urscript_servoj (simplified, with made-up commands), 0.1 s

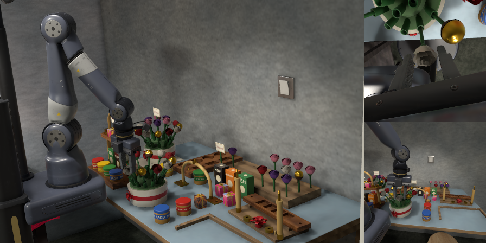R joints 43 11 132 13 41 118, 239 -120 989, 7 13 -99, 17 -98 -11, 39. Torso joints 575. Base. Camera -514 -1550 1557, 56 79 -25, 81 -59 -7
servoj([0.7432, 0.1840, 2.2952, 0.2254, 0.7071, 2.0576])
rq_move(164)
set_torso([0.575])
set_base([0.000, 0.000, 0.0000])

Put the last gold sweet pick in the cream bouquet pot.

servoj([0.7658, 0.1128, 2.2146, 0.2068, 0.8425, 2.0860])
rq_move(152)
set_base([0.000, 0.000, -0.0001])
